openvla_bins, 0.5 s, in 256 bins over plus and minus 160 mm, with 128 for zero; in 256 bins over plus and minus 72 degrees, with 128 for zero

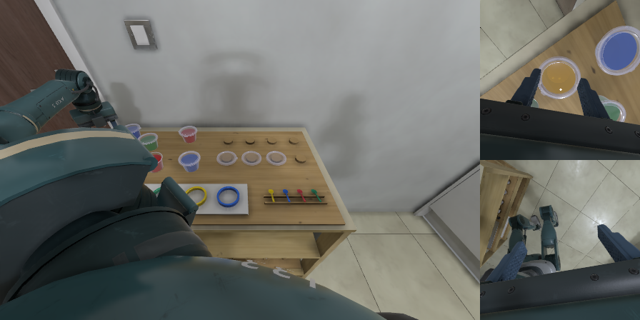R 366 154 18, 0 73 68, 71 48 -52, 110. L -497 -89 643, -13 64 76, 72 -46 51, 58. Base. Head 45 43. Camera 462, 0 -73 -68

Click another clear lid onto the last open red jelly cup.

128 128 128 128 128 128 255 128 128 128 128 128 128 134 129 128 138 128 128
